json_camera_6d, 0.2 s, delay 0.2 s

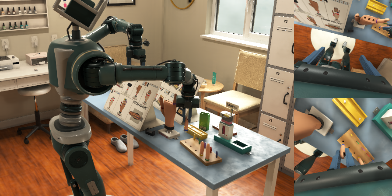R 199 109 1636, -1 94 34, 100 3 -6, 16. L -58 -138 1677, -1 94 34, 59 28 -76, 110. Base. Camera 806, 1 -94 -35
{"right": {"position": [0.199, 0.109, 1.636], "rotation": [0.071, -0.338, 0.939, 0.997, 0.033, -0.064], "gripper": 0.016}, "left": {"position": [-0.058, -0.138, 1.677], "rotation": [0.811, -0.194, 0.552, 0.585, 0.283, -0.760], "gripper": 0.110}, "base": [0.000, 0.000, 0.000]}

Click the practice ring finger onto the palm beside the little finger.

{"right": {"position": [0.200, 0.057, 1.617], "rotation": [0.556, -0.269, 0.786, 0.831, 0.199, -0.520], "gripper": 0.000}, "left": {"position": [-0.058, -0.138, 1.677], "rotation": [0.811, -0.193, 0.552, 0.585, 0.284, -0.760], "gripper": 0.110}, "base": [0.000, 0.000, 0.000]}
